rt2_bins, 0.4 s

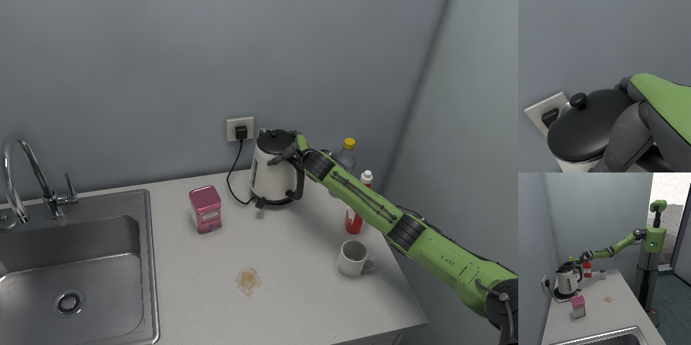R 620 -691 219, 78 -20 -59, -20 -98 7, 96, tips 14 -13 121, 20 117 116, 3 115 120, -13 111 118. Camera 460 295 1122, 15 -69 -71, -97 -25 3

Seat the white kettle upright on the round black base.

0 125 103 124 129 130 126 0 128 128 128 128 128 128 128 128 128 127 130 128
